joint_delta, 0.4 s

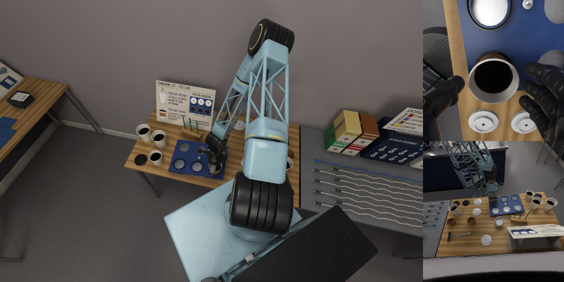R joints 40 71 23 131 45 -31 -29, 431 -102 112, 3 -2 -100, 71 -71 3, 89, tips 0 -56 176, 30 55 178, 0 56 179, -30 55 178. Torso joints 839. Base. Camera 1 169 1177, 47 -26 -84, -49 -87 0

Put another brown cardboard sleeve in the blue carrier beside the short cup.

R483443479524502541425501t500500500i500500500m500500500r500500500 T498 B500500500
